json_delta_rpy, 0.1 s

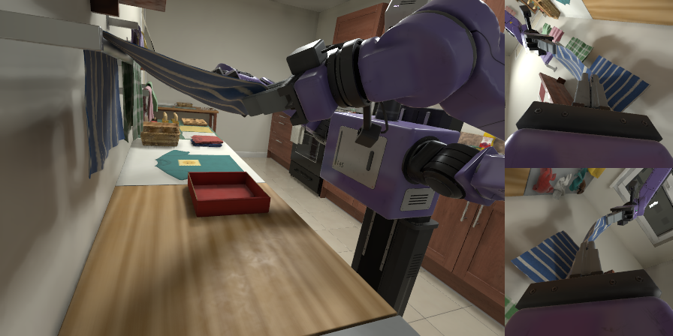R 564 45 366, 23 96 -17, -80 29 54, 2. L 559 258 371, 48 -81 -32, 67 58 -46, 6. Base. Camera 690 623 393, -33 -90 -30, -94 31 11

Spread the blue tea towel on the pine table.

{"right": {"position": {"x": -9.9, "y": -0.6, "z": 7.4}, "rotation": {"roll": 0.6, "pitch": 0.8, "yaw": 0.7}, "grip": 0.00}, "left": {"position": {"x": -9.8, "y": -0.8, "z": 7.3}, "rotation": {"roll": -0.1, "pitch": 1.3, "yaw": 0.2}, "grip": 0.02}}
